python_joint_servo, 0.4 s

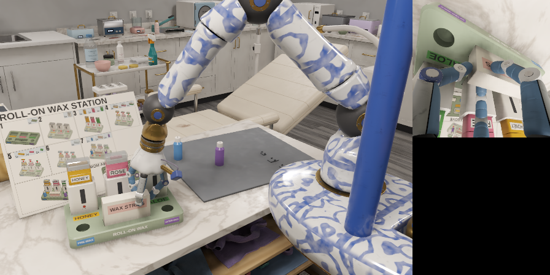R joints -46 40 3 105 -10 23 -21, 411 377 92, 18 13 -97, 19 97 17, 30, tips 0 -23 145, 21 12 146, -19 11 146. Torso joints 584. Base. Camera -363 748 622, 74 -55 -39, -59 -80 1
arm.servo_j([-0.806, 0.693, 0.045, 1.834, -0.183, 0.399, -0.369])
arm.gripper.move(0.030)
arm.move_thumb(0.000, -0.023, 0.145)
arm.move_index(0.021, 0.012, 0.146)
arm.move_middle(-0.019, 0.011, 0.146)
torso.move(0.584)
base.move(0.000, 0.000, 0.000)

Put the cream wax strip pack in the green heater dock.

arm.servo_j([-0.812, 0.731, 0.037, 1.832, -0.188, 0.361, -0.361])
arm.gripper.move(0.016)
arm.move_thumb(0.000, -0.013, 0.142)
arm.move_index(0.003, 0.005, 0.138)
arm.move_middle(-0.002, 0.005, 0.139)
